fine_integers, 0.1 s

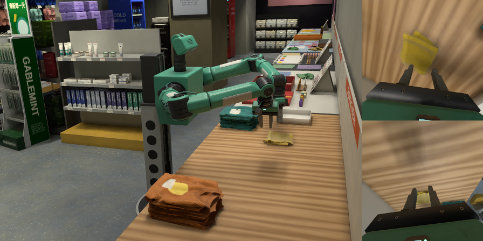R 595 -379 184, 1 36 -93, -100 1 -1, 30. L 633 -54 111, 9 -18 -98, -25 95 -19, 50. Base. Camera 765 -2019 727, -32 90 -30, 95 32 -5
59528,-37940,18400,-20114,20297,3636,3030,63324,-5351,11141,-4049,30360,-2879,4957,0,0,0

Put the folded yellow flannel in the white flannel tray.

59536,-37927,18401,-20115,20296,3634,3030,62472,-5827,10954,-5966,29765,-2825,4957,23,23,3
